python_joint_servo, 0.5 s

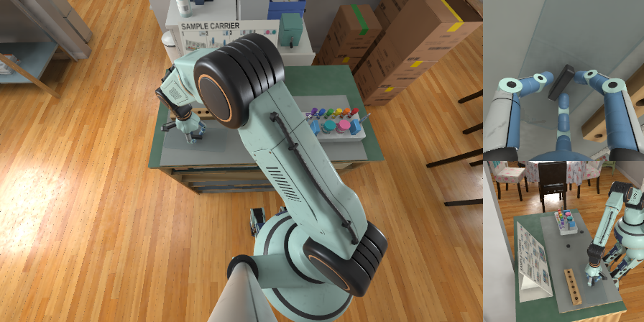R joints -43 46 81 -8 47 55, 413 402 851, 1 -1 -100, 99 -12 1, 35, tips 0 -25 146, 22 13 147, -22 13 147. Torso joints 270. Base. Camera 29 207 1493, 36 -2 -93, -4 -100 0
arm.servo_j([-0.746, 0.810, 1.415, -0.146, 0.818, 0.965])
arm.gripper.move(0.035)
arm.move_thumb(0.000, -0.025, 0.146)
arm.move_index(0.022, 0.013, 0.147)
arm.move_middle(-0.022, 0.013, 0.147)
torso.move(0.270)
base.move(0.000, 0.000, 0.000)

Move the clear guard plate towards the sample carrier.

arm.servo_j([-0.746, 0.811, 1.416, -0.146, 0.816, 0.965])
arm.gripper.move(0.010)
arm.move_thumb(0.000, -0.012, 0.146)
arm.move_index(0.011, 0.007, 0.147)
arm.move_middle(-0.011, 0.006, 0.147)
